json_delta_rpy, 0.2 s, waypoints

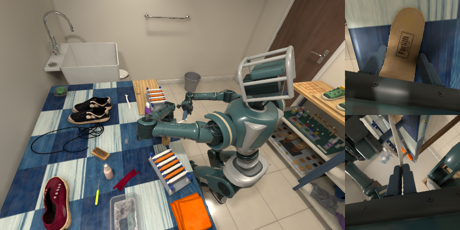R 349 142 818, -69 69 -23, -14 -45 -88, 5. L 330 295 755, -21 14 -97, 55 83 0, 61. Base. Camera -219 695 1594, 57 -45 -69, -54 -84 10

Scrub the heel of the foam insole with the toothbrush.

{"right": {"position": {"x": 9.0, "y": -14.5, "z": 0.5}, "grip": 0.00}, "left": {"position": {"x": 0.0, "y": 0.1, "z": 0.0}, "grip": 0.50}, "base": {"forward": 0.1, "left": 0.0, "turn_left": 0.0}}
